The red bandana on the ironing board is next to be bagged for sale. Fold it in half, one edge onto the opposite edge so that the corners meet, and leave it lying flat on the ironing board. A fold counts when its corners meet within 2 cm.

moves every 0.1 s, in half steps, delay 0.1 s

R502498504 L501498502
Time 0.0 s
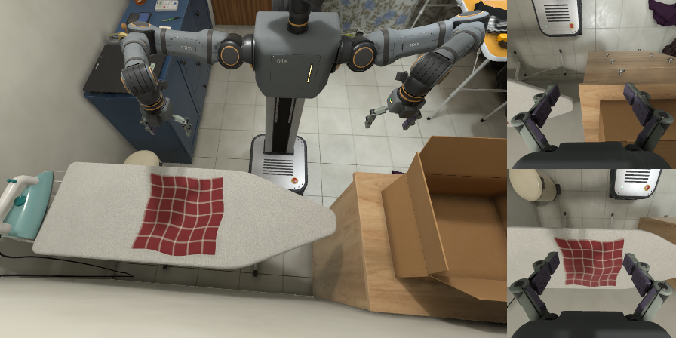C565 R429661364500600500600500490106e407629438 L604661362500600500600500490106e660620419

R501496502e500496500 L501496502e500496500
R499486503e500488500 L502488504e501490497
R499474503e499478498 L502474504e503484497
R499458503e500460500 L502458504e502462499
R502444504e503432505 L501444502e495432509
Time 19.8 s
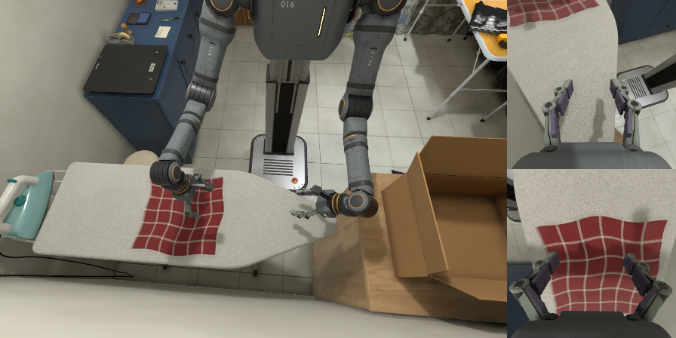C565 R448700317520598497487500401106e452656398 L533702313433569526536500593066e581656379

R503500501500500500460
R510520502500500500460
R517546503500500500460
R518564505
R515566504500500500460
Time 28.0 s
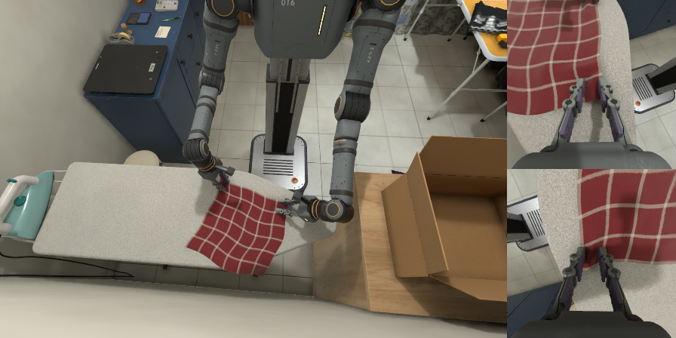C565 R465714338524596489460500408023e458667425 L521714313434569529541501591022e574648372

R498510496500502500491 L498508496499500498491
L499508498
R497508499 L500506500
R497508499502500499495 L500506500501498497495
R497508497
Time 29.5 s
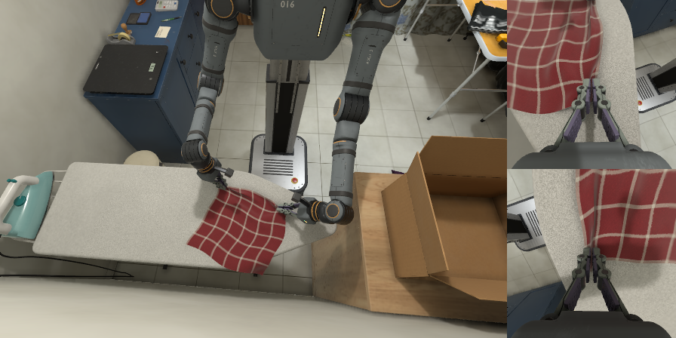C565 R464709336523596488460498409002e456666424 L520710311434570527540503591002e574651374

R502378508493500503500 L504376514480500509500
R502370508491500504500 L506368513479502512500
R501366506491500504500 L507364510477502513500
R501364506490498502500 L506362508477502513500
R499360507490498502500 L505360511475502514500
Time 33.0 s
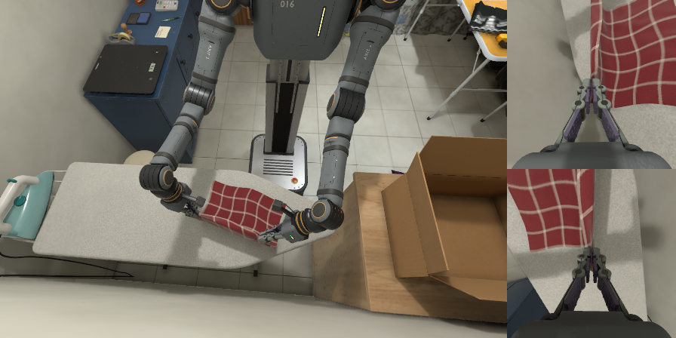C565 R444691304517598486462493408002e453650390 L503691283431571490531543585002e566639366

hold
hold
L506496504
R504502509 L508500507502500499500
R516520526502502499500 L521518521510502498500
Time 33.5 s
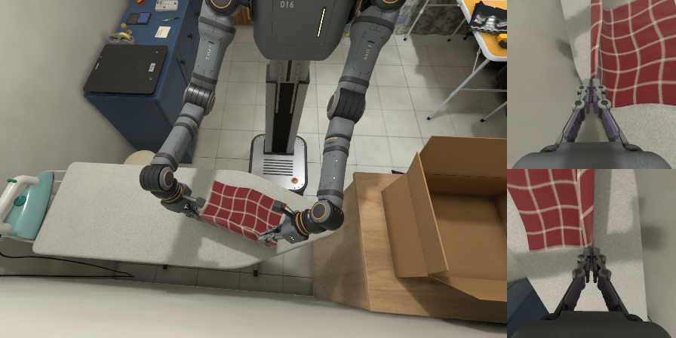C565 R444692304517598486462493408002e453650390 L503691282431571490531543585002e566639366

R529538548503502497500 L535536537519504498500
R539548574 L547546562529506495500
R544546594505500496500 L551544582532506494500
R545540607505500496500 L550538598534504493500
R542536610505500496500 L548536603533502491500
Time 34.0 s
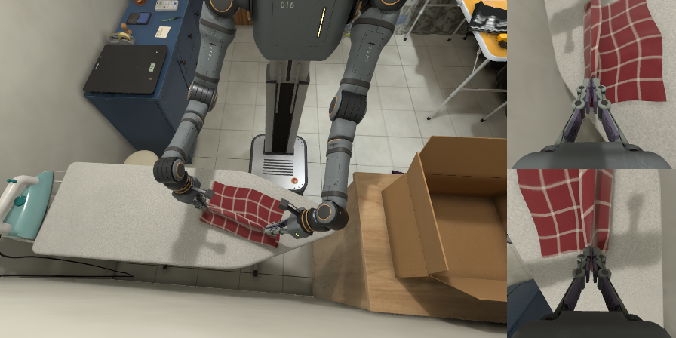C565 R451700317519597487462496408002e453659404 L510699293433574504535527590002e569644370

R538538606505500496500 L544538599532502492500
R532544593505500496500 L538544586529502491500
R525552568505500497500 L529552563527502492500
R515556542505500497500 L520558539524502491500
R507554519 L512554516521502493500
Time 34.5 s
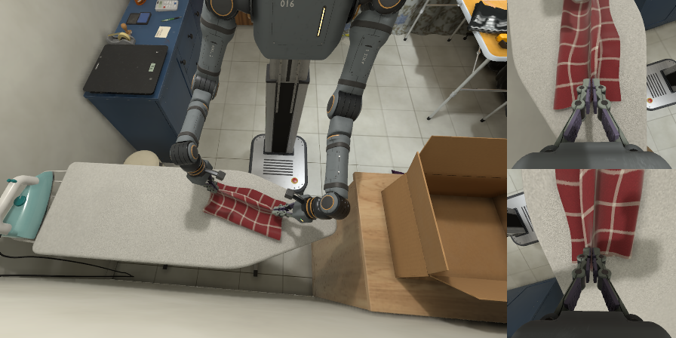C565 R458709333522597490461499408002e453664419 L516708309436575519537507593002e571651376

R501544506 L508544503
R500528504 L506528499507500497500
R500514504
hold
hold
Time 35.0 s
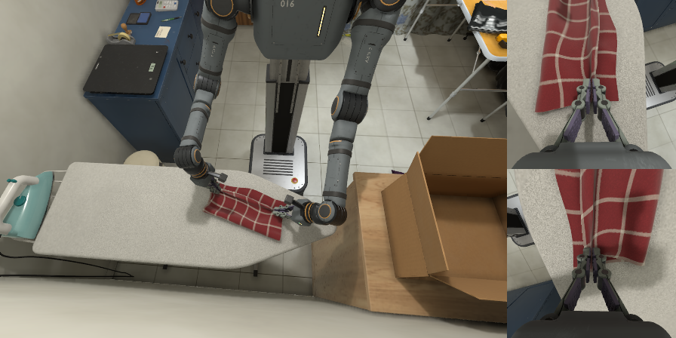C565 R458714333522597490461499408002e455665420 L517714309438574525537501593002e571645370

hold
hold
hold
R500504509503500501510 L506502504499500498510
R501504513503500501521 L509502509499500498521
R503504516 L509502515
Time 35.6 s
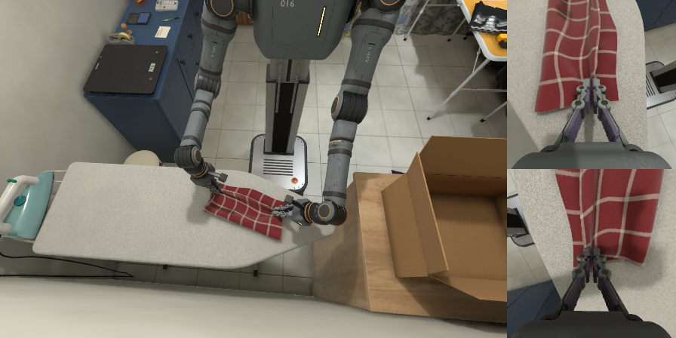C565 R458714334522597490462500408007e455665420 L517714309438575524537501593007e571646370

R505504520502500499527 L509502520500500500527
R507506519 L507502521
R507502519 L507500519
R505492515 L505490515
R503476512 L503476512
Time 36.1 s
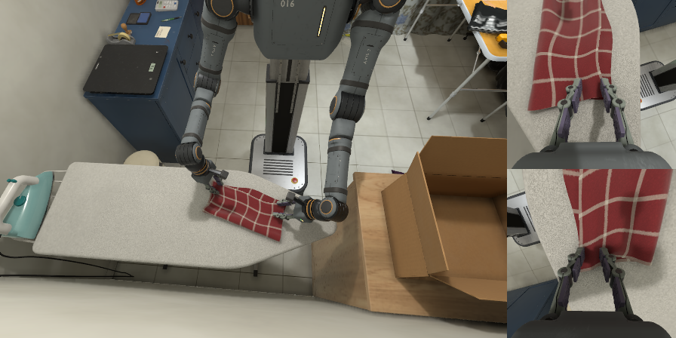C565 R459714336522597490462500408034e454665423 L519714312438575524537501593034e572651375

R503454507 L504452509
R502432508500500500514 L505432506501502502514
R496416515 L515416508
R488408527500500500526 L526408512503502501526
R479404541 L545404517
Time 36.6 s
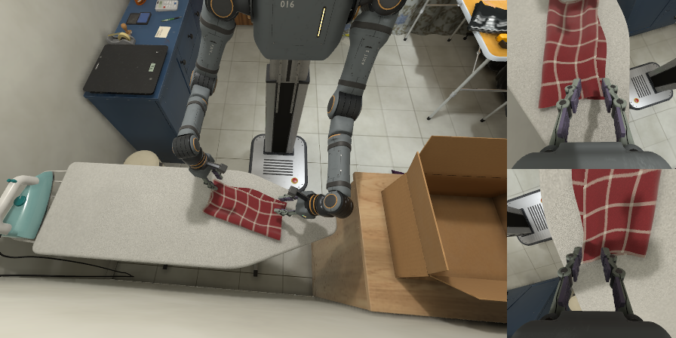C565 R459703338522597491461500408038e451664423 L520703313438574525538501593041e571653378

R473410552 L558410520
R477434546 L550434517501500502500
L530462512
hold
hold
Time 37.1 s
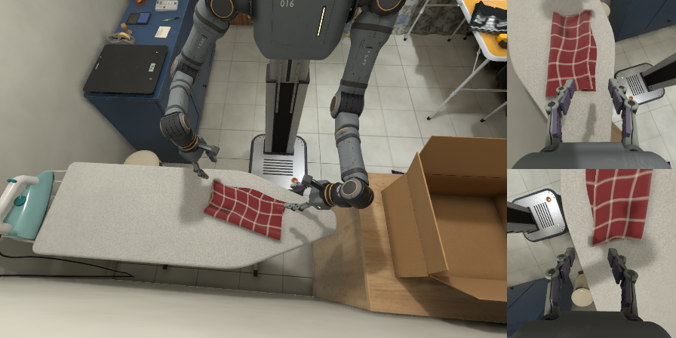C565 R455690346522597491461500408060e435655429 L528689315438574525537500593060e575656381

hold
hold
hold
hold
hold
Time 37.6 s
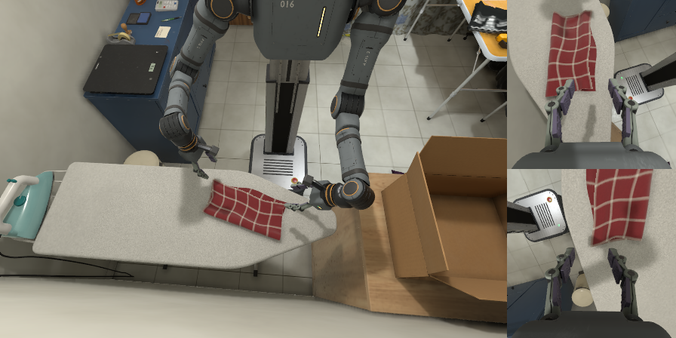C565 R455690345523597491461500408060e435655429 L528689315438574525538500593060e575656381

R503498503
hold
hold
R502498504
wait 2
R499500461502500508460
R500502419505500515460
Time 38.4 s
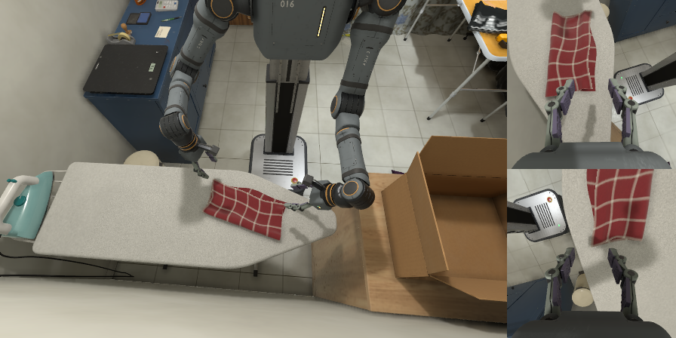C565 R455690346523597491461500408060e435655429 L528689315438574525538500593060e575656381

R502508385507500521460
R507512373509498524460
R509520377509498524460
R508528384509496524500
R506544400506496523500
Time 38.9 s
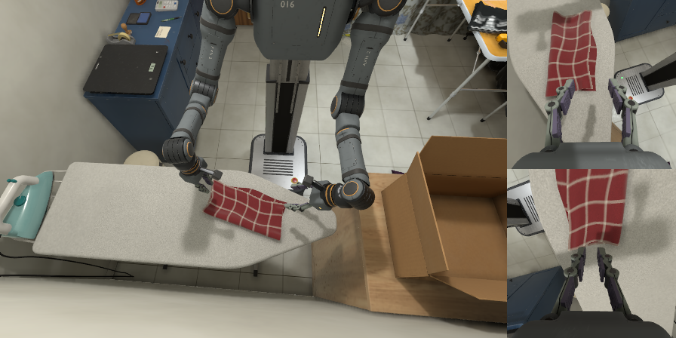C565 R454693323510599497462501408006e459660401 L528690315438574525538500593060e575656381

R505558416505496520500
R504572443
R504576470
R502572490
R500560500
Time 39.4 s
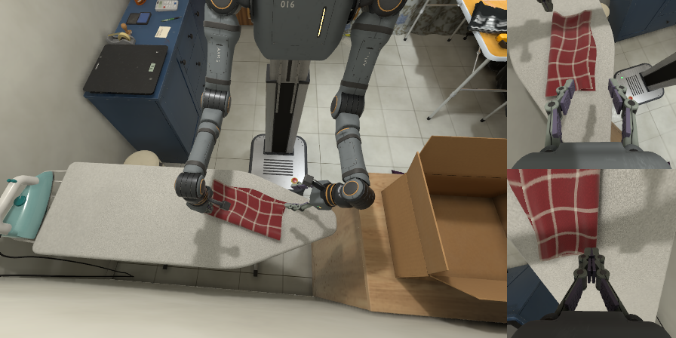C565 R454706310501600501463501407000e467655390 L528690315438574525537500593060e575656381

R501548502
R501536502
R499522503
R493512503
R484506503499502503500
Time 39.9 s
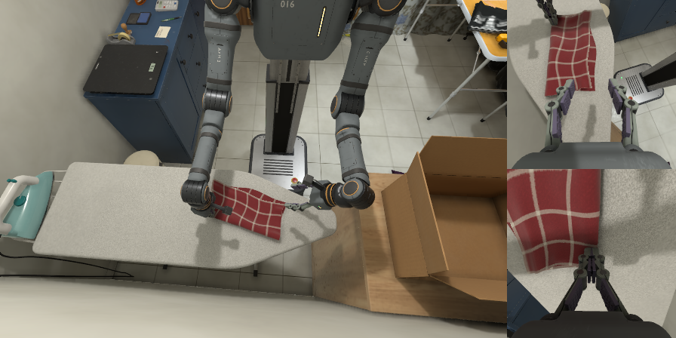C565 R454714309500600500464500407000e467655390 L528689315438574525538500593060e575656381

R478504504
R472500502
R469498504
R469498504501502502500
R473498504 L501498502
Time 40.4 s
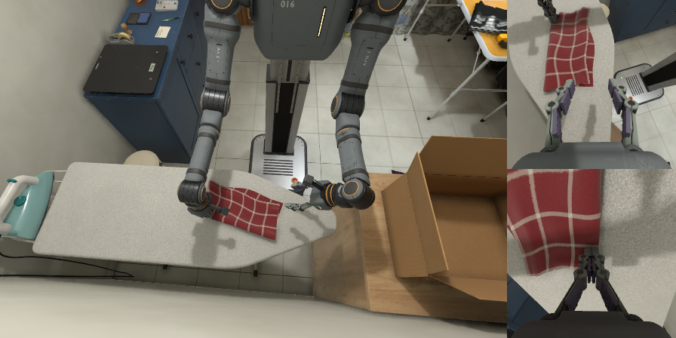C565 R450715310499600500463500407000e464655390 L528689315438574525538500593060e575656381

R482500504
hold
hold
hold
R499500503
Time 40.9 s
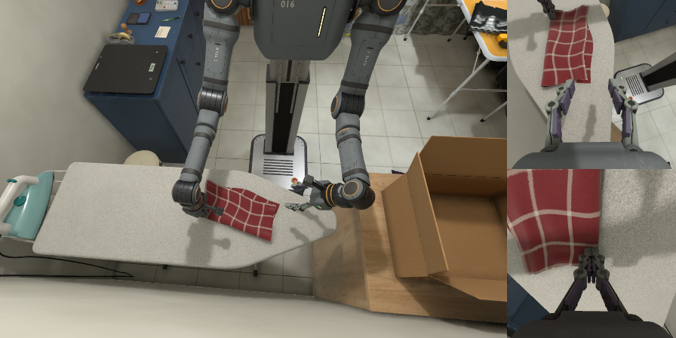C565 R447715310499600500462500407000e463654390 L528689315438574525538500593060e575656381

hold
R495500503
R484500503
R471500505500502500500
R462500504
R455500503501502502500
R453500504501502502500
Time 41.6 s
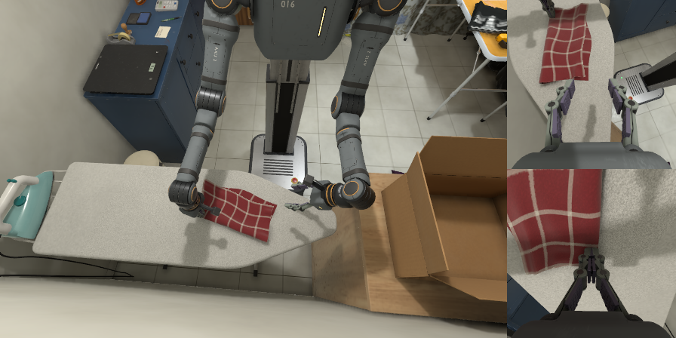C565 R444715310499600500461500408000e461653390 L528689315437574525538500593060e575656381

R453500504
R458498504501502502500
R467498504
hold
hold
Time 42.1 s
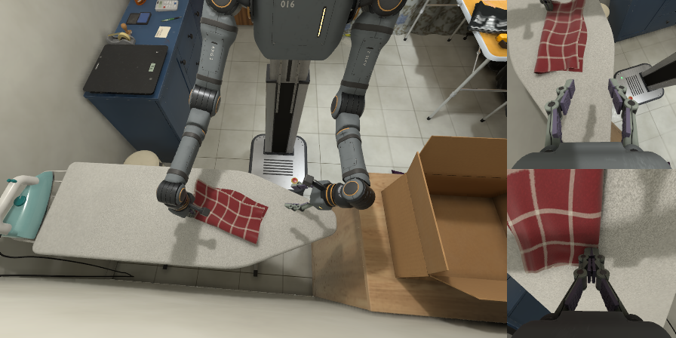C565 R435715310498600501460500408000e457651388 L528689315438574525538500593060e575656381

hold
hold
R488500503498502501500
R473500504498504501500
R455500503499506503500
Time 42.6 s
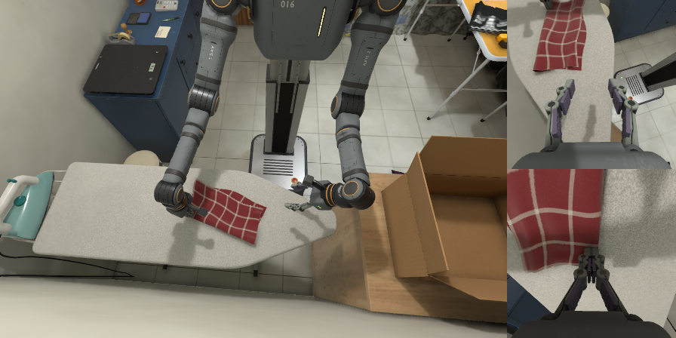C565 R433715310498600501460500408000e456651389 L528689315438574525538500593060e575656381

R443498505499506503500
R434498504497506503500
R428498507494506505500
R428498507492506506500
R426498508491508509500
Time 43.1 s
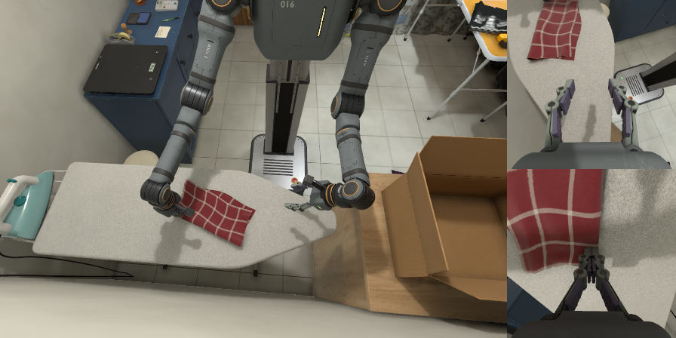C565 R420715311496600499456497410000e450647388 L528689315438574525538500593060e575656381

R428498507491508509500
R427498505489508510500
R432498505490506507500
R436498505492506506500
R448498507494506505500
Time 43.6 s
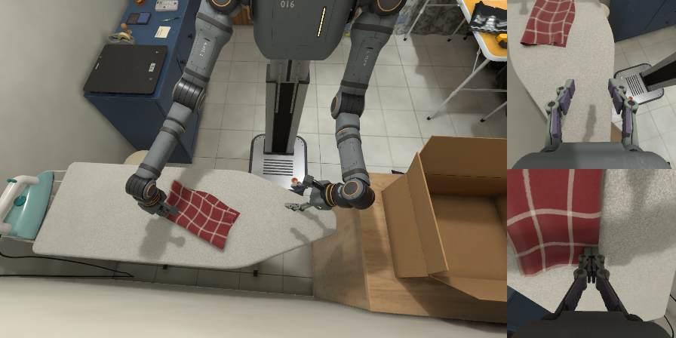C565 R406714312491599493452489413000e445645390 L528689315438574525538500593060e575656381

R460498505495504504500
R476498505
R488498503497502503500
hold
hold
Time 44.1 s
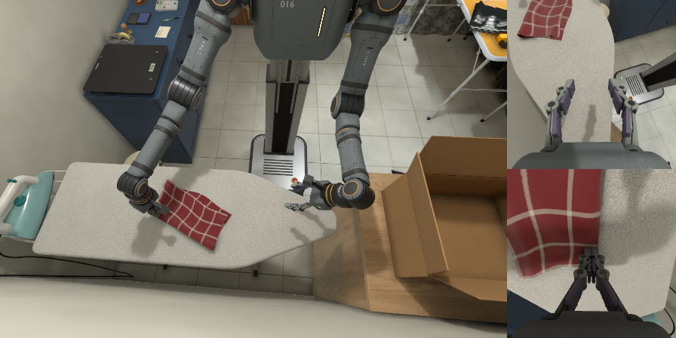C565 R401714312488599491450486414000e443644390 L528689315438574525538500593060e575656381

hold
R502480504
R503460503500500500510
R506436504500498500508
R515420508501496497516
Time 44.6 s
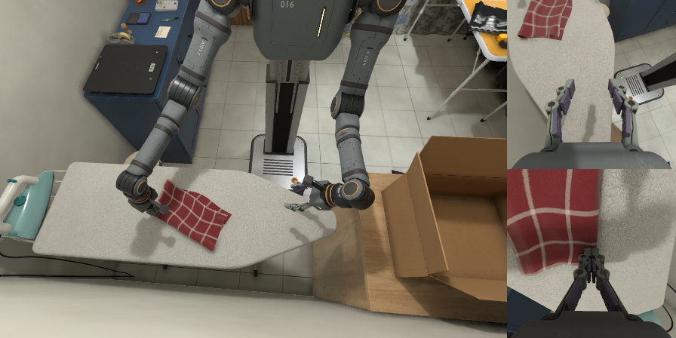C565 R400712312488599491450486415002e442644391 L528689315438574525538500593060e575656381

R535414519498494492500
R558416530495492485520
R581422542493488479500
R596426550491484476521
R608428556490482474500
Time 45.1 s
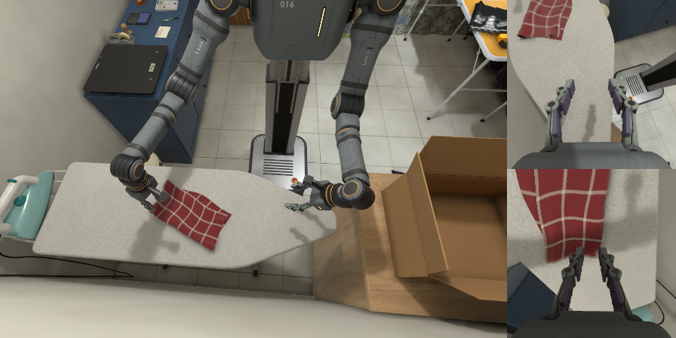C565 R409696316496599487453486413028e438647399 L528689315438574525538500593060e575656381

R613428558489482472518
R616430559491482471500
R616432559492482473517
R615436557492482473500
R613442558492482473515
